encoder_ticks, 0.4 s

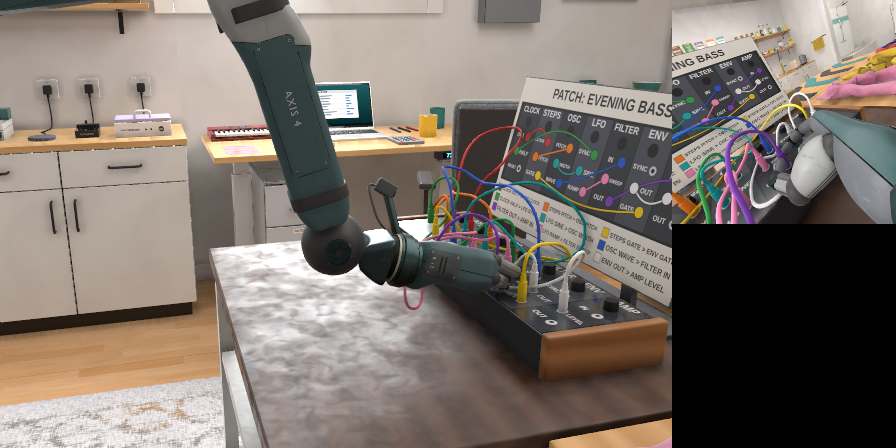R joints 30 70 94 -56 74, 673 -316 881, 91 14 -40, 16 -99 2, 3, tips 19 34 106, 19 59 109, 6 45 63. Torso joints 705. Camera -10 -821 1188, 60 75 -28, 78 -63 -1
2393,2841,3121,1406,2894,3,19,34,106,19,59,109,6,45,63,705

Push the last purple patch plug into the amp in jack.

2393,2830,3128,1406,2849,5,19,33,106,18,62,108,6,43,69,705
